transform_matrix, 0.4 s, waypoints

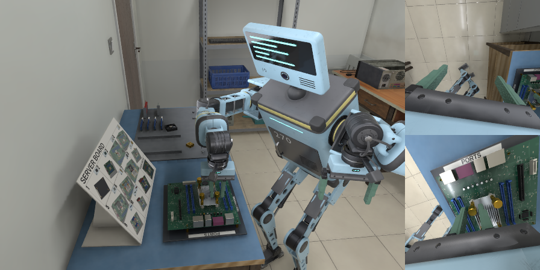R 561 45 97, -1 0 -100, 82 -57 0, 27. L 380 379 225, -1 0 -100, 71 -71 -1, 110. Base. Camera 1043 647 751, -50 -72 -48, -82 58 -1
right matrix: 0.572 0.820 -0.006 0.561 0.820 -0.572 -0.005 0.045 -0.008 -0.003 -1.000 0.097; gripper: 0.027
left matrix: 0.708 0.707 -0.010 0.380 0.707 -0.708 0.004 0.379 -0.004 -0.010 -1.000 0.225; gripper: 0.110
base: 0.000 0.000 0.000

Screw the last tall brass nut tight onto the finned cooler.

right matrix: -0.290 0.957 -0.004 0.561 0.957 0.290 -0.005 0.044 -0.004 -0.006 -1.000 0.097
